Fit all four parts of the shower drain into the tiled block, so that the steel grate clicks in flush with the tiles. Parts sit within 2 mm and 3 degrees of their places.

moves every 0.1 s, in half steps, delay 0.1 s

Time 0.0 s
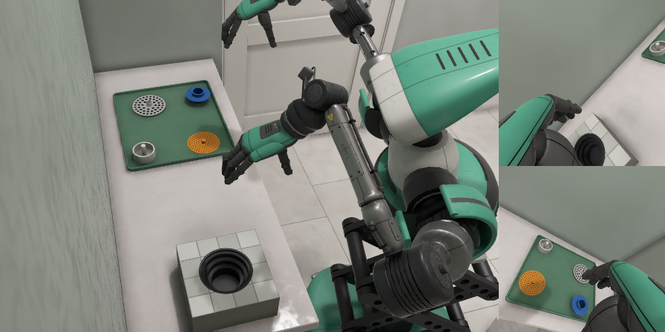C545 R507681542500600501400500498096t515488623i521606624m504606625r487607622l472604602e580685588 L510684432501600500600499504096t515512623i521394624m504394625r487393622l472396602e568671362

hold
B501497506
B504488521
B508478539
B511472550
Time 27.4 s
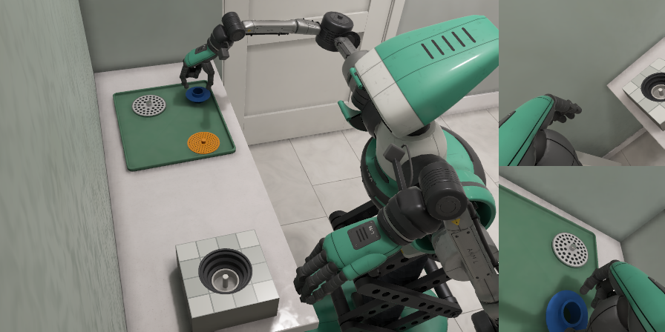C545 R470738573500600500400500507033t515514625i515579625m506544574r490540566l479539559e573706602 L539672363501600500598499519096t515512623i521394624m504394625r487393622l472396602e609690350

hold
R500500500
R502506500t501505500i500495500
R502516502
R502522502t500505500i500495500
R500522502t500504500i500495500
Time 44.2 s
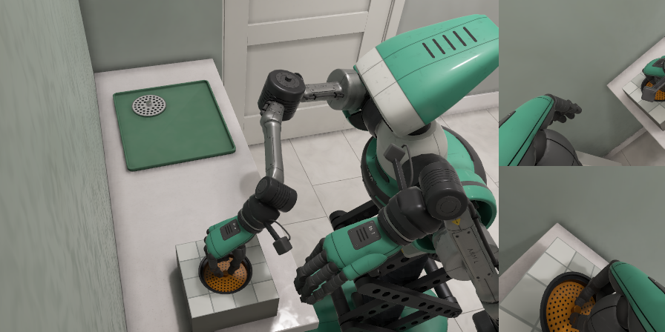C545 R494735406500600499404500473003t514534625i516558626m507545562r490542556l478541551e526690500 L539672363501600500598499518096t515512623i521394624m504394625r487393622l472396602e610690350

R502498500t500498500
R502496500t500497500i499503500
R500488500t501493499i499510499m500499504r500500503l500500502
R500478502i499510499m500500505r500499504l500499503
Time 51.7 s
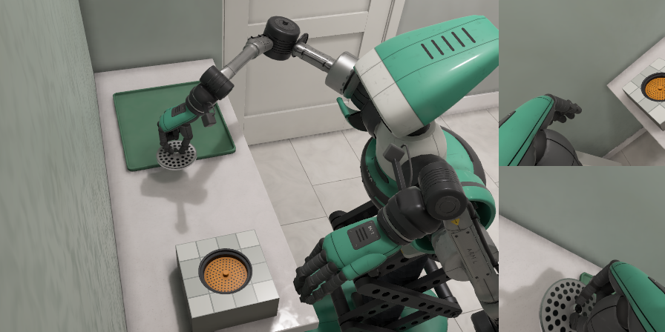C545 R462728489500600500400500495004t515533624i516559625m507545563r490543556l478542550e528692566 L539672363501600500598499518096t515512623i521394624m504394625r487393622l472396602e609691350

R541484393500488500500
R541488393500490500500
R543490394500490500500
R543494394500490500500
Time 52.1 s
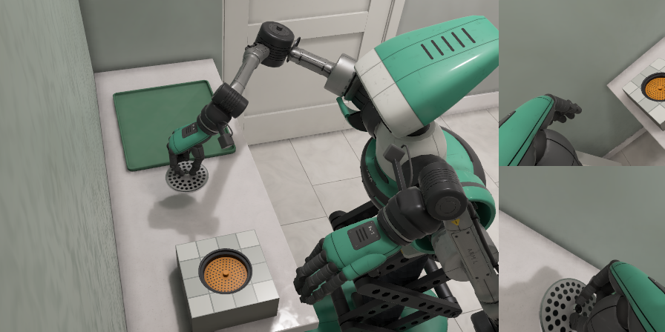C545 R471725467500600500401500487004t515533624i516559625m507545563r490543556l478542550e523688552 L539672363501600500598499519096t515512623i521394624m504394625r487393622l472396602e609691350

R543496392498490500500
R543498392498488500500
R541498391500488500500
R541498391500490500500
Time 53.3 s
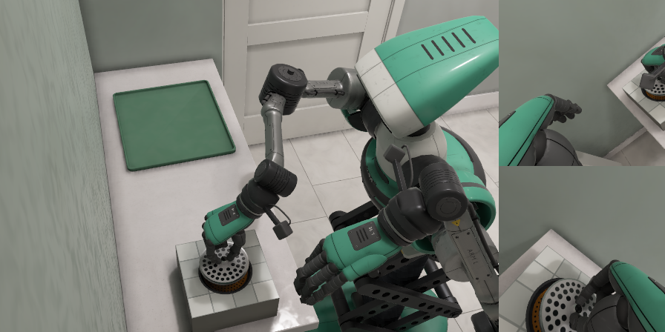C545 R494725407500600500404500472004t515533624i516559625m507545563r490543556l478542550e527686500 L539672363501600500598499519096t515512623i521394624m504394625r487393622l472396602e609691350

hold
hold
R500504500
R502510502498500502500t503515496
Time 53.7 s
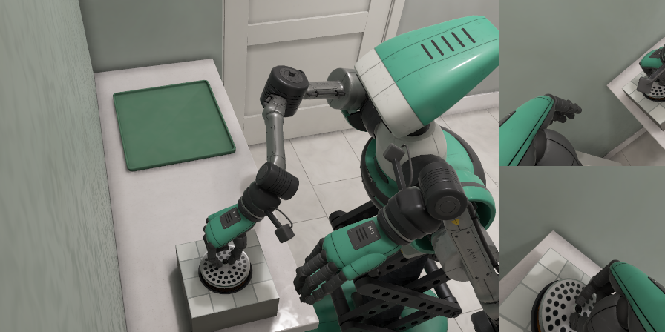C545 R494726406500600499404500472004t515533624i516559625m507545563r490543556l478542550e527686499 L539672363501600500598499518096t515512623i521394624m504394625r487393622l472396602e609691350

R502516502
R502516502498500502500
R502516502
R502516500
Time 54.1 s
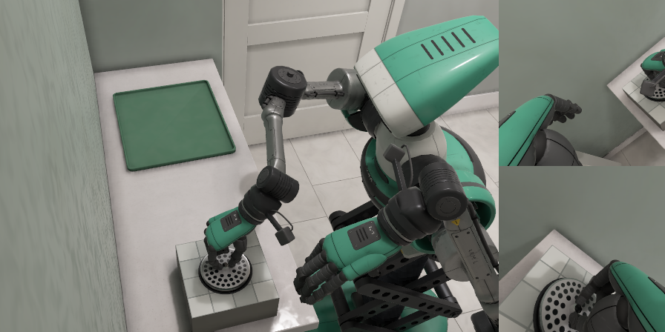C545 R494729406499600498404499472004t516534624i516559625m507545563r490543556l478542550e526687500 L539672363501600500598499519096t515512623i521394624m504394625r487393622l472396602e609691350

R500516500
R500518500
R500528502
R498534500
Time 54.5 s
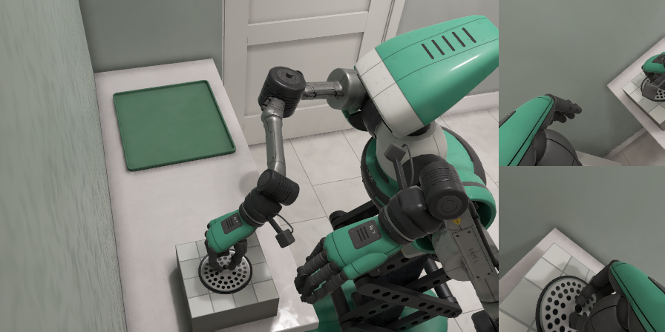C545 R495730407499600497404498472004t516534624i516559625m507545563r490543556l478542550e526688501 L539672363501600500598499518096t515512623i521394624m504394625r487393622l472396602e609690350

R498540500t501514495
R498542500
R498544500
R494504497500500498500
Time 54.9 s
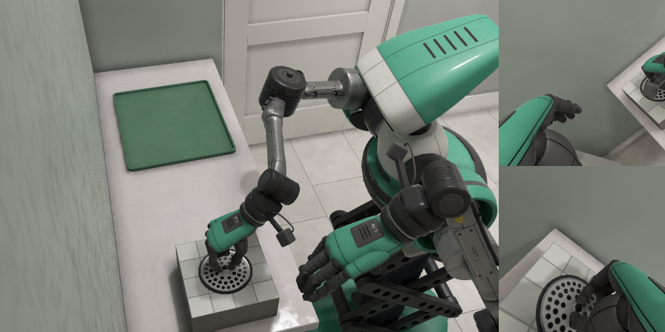C545 R495731407498600496404497472003t516534624i516559625m507545563r490543556l478542550e526688501 L540671364500600500598500518096t515512623i521394624m504394625r487393622l472396602e610691350

hold
L494500497
hold
hold
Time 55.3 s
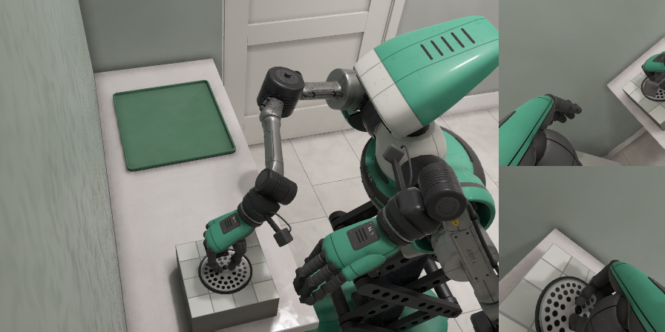C545 R494731406500600496404499472004t515532624i516557625m507545563r490543556l478542550e525688501 L539672363501600500598499518096t515512623i521394624m504394625r487393622l472396602e609691350

R500500498504500503500
R502496498
R502494498
R502492498502500500500
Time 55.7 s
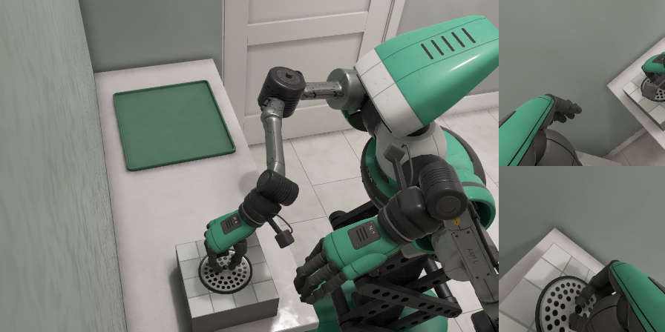C545 R494731406499600498404498472004t515533624i516558625m507545563r490543556l478542550e526688501 L539672363501600500598499518096t515512623i521394624m504394625r487393622l472396602e609691350

Rt502517494i502487495
hold
L502500500
hold
R500496500t502512496i502490496
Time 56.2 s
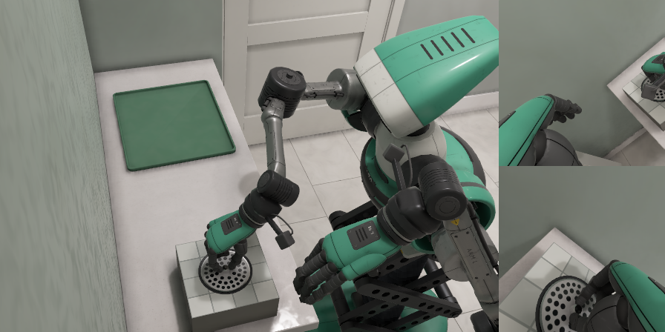C545 R494730406499600499404498472004t515533624i516558625m507545563r490543556l478542550e526688500 L539672363501600500598499518096t515512623i521394624m504394625r487393622l472396602e609691350

Rt501504499i501497499
R500498500t500499500i500501500
Rt500499500
Rt500499500i499502500
Rt500498500i499502500
R500498500t500495500i499506500m500500502r500499501l500499501
R502490500t500489500i500511500m500501504r500499502l501497503
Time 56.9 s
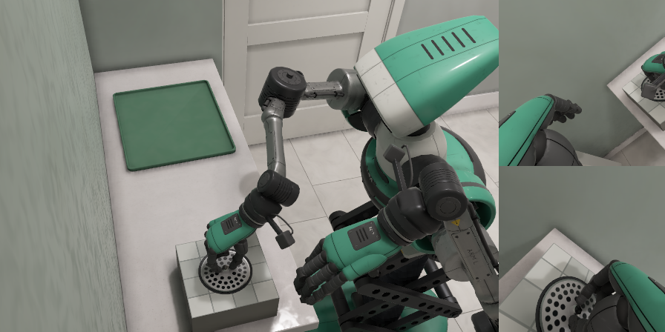C545 R494730406498600498404498472009t515530624i515562625m507545563r490543556l478542550e526688500 L539672363501600500598499519096t515512623i521394624m504394625r487393622l472396602e609691350

R502478500t500485500i500516500m500499505r500498506l500499504
R504458501t500489500m500498507r500499504l500499503
R506440501i500507500m500498507r500497504l501500505
R518422503r500498504
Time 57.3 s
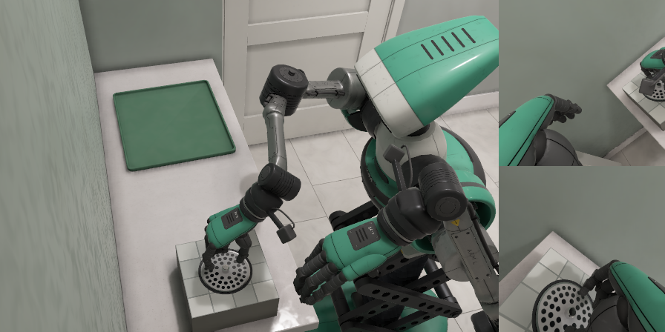C545 R495724406499600498404498472031t515515624i515578625m507544570r490541561l478540555e527686500 L539672363501600500598499519096t515512623i521394624m504394625r487393622l472396602e609691350

R531414507502500500500l501500504e524446502
R545418512l500500502e526440504
R550432515504500499500m500500501r500501501e527444509
R544452514r500501501e521458508
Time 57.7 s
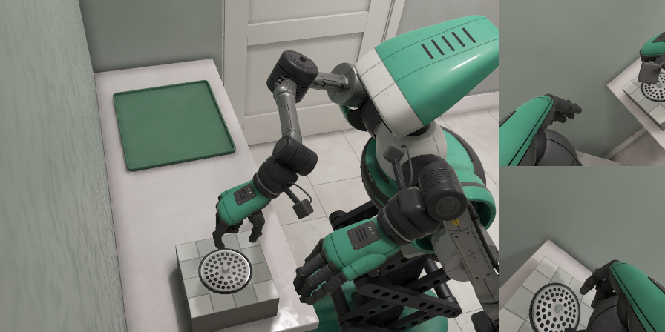C545 R501708408498600499404498472032t515514624i515579625m507543574r490539565l479539559e531676500 L539672363501600500598499518096t515512623i521394624m504394625r487393622l472396602e609690350

R529470509r500501501e517468505
R513486504e508486503
hold
hold
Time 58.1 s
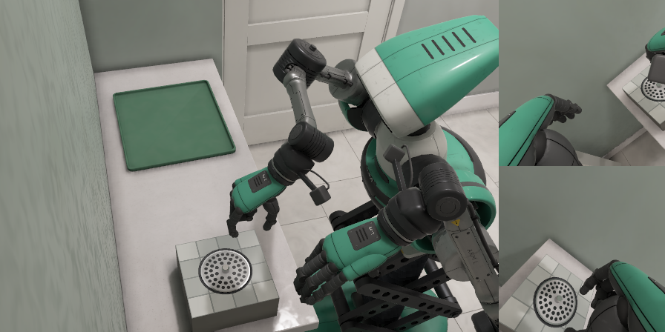C545 R507703410499600500404499472032t515514624i515579625m507543574r490540566l479539559e535669501 L539672363501600500598499519096t515512623i521394624m504394625r487393622l472396602e610691350

hold
hold
hold
hold
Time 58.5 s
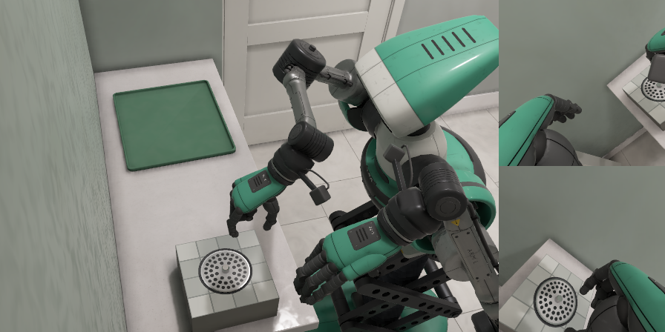C545 R507703410499600500404499472032t515514624i515579625m507543574r490540566l479539559e534670501 L539672363501600500598499519096t515512623i521394624m504394625r487393622l472396602e609691350

hold
hold
hold
hold
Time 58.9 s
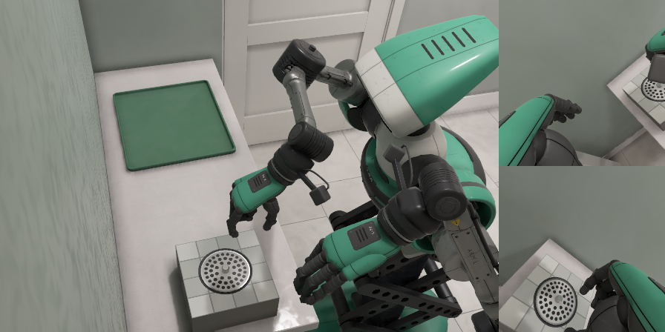C545 R507703410499600500404499472032t515514624i515579625m507543574r490540566l479539559e534670501 L539672363501600500598499518096t515512623i521394624m504394625r487393622l472396602e609691350

done
